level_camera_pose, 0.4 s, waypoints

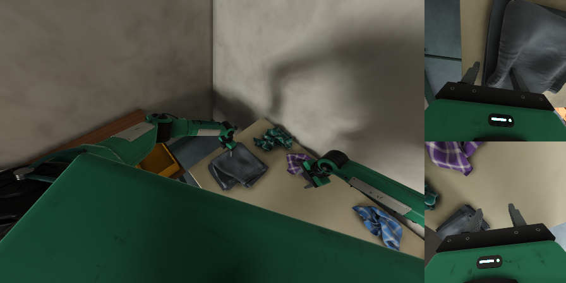R 444 698 221, 0 100 0, 27 0 -96, 60. L 99 838 458, 10 99 -12, 64 -15 -75, 70. Base. Head 17 57. Camera 898, 0 84 54, 100 0 0
R611675305500600500527500404060 L525710365510599488564485425070 B500500500 E500500

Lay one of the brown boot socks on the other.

R611674305499600500528500404060 L524702365510599488564484425070 B500500501
